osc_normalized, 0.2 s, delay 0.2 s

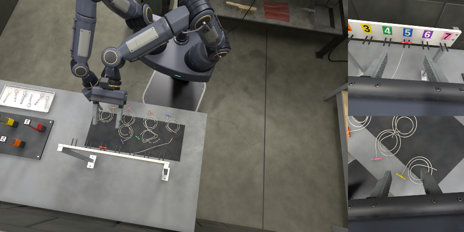R 490 -199 85, 24 41 -88, 87 -50 0, 56. L 622 -58 339, 86 19 -47, 22 -98 1, 70. Base. Camera 750 216 1069, -31 -8 -95, -36 93 4

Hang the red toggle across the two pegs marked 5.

[0.002, 0.000, -0.001, 0.000, 0.000, 0.000, -0.01, -0.022, -0.006, 0.007, 0.000, 0.000, 0.000, -0.27, 0.000, 0.000, 0.000]
